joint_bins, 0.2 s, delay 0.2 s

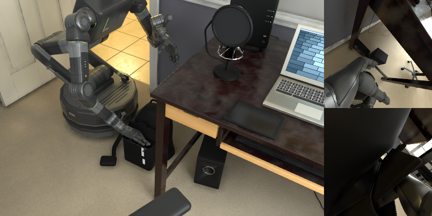R joints 52 30 -102 61 -60 -54 134, 482 -207 161, 41 -6 -91, 90 21 39, 67, tips 12 -9 124, 21 102 125, 6 45 62, -18 145 97, -39 123 85. L joints 43 22 -29 143 -161 92 -55, 509 51 638, 35 -85 -39, -65 -52 56, 96, tips 15 12 123, 21 -106 124, 4 -106 125, -13 -107 122, -28 -104 102. Torso joints 15. Camera 1256 -1209 1506, -40 65 -64, 84 54 2

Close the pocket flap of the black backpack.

139 148 126 169 147 124 107 178 128 128 128 128 128 128 128 128 128 128 128 128 128 128 128 128 128 128 128 128 128 128 255 128 128 128 128 128 128 128 128 128 128 128 128 128 128 128 128
